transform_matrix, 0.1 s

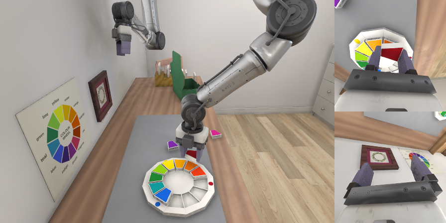R 260 -88 368, 22 19 -96, 15 96 22, 94. L 249 375 83, 0 0 -100, -49 87 0, 43. Base. Camera 603 768 514, -49 -74 -45, -82 57 -4
right matrix: -0.963 0.151 0.224 0.260 0.194 0.963 0.186 -0.088 -0.188 0.222 -0.957 0.368; gripper: 0.094
left matrix: -0.869 -0.494 -0.003 0.249 -0.494 0.869 -0.004 0.375 0.004 -0.002 -1.000 0.083; gripper: 0.043
base: 0.000 0.000 0.000

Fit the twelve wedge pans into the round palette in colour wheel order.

left matrix: -0.764 -0.645 0.002 0.265 -0.645 0.764 0.001 0.422 -0.002 -0.001 -1.000 0.083; gripper: 0.038
